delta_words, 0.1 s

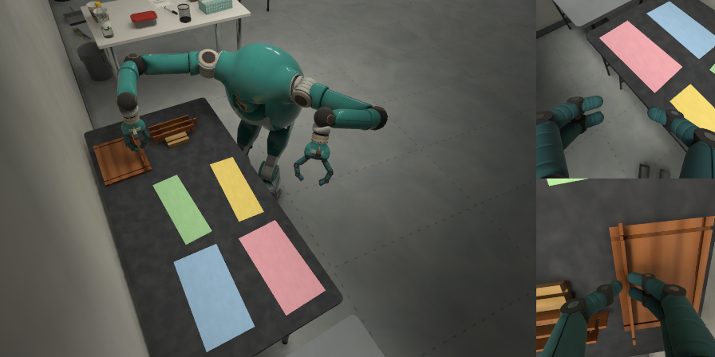R -515 1054 1002, -6 100 -4, -90 -7 -44, 7, tips 0 -13 145, 12 11 146, -12 11 146. L 197 948 750, -13 82 -56, -98 0 22, 56, tips 0 37 134, 12 -36 136, -12 -36 136. Base. Camera 1136, 3 78 62, 100 -4 0

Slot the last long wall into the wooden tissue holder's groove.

R right 12 up 16 away 23 cw 12 tipright 1 open 5t500498500i500503500m500502500 L right 0t500501500i500500499m500500500 B500500500
